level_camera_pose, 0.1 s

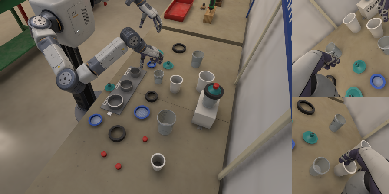R 20 639 741, 0 100 0, 92 0 40, 86, tips 15 -2 125, 23 97 126, 6 100 125, -10 40 66, -22 39 59. L 20 582 995, 0 100 0, -92 0 39, 96, tips 15 12 123, 21 -106 124, 4 -106 125, -13 -107 122, -28 -104 102. Base. Camera 1731, 0 78 63, 100 1 0
R505660435500600500592500540086t500500500i500500500m500500500r500500500l500500500 L505645499500600500408500539096t500500500i500500500m500500500r500500500l500500500 B500500500

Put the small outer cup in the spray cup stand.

R513669442500600500590500543089t500497499i501501500m500499500r500500501l501500501 L505646499500600500408500540096
